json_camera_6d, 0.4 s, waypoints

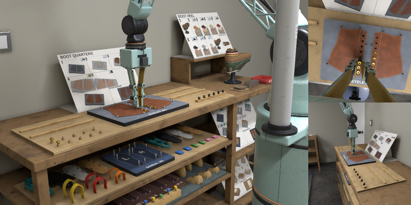R -74 -4 1619, 2 97 26, 72 -20 67, 12. Camera 477, -2 -97 -26
{"arm": {"position": [-0.074, -0.004, 1.619], "rotation": [-0.697, -0.170, 0.697, 0.717, -0.198, 0.668], "gripper": 0.012}}

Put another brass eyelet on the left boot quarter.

{"arm": {"position": [-0.074, 0.005, 1.622], "rotation": [-0.696, -0.169, 0.698, 0.717, -0.197, 0.668], "gripper": 0.007}}
